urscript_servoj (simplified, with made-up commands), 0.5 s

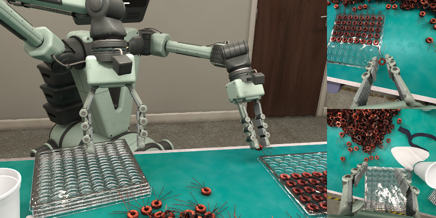R joints -29 130 27 92 -66 75 60, 571 -416 157, 16 -13 -98, -64 -77 0, 80. L joints 84 13 -74 75 -117 76 35, 716 -65 70, 47 -24 -85, -44 -90 1, 22. Torso joints 240. Camera 954 -748 408, -59 73 -35, 78 63 0
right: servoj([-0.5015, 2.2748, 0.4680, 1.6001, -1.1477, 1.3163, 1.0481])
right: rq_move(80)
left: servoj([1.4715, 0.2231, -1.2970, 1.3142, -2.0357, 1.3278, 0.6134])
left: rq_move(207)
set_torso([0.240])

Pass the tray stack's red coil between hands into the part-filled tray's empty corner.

right: servoj([-0.5017, 2.2756, 0.4678, 1.5981, -1.1471, 1.3175, 1.0466])
left: servoj([1.4417, 0.2576, -1.3174, 1.3008, -2.0855, 1.3006, 0.6608])
left: rq_move(219)
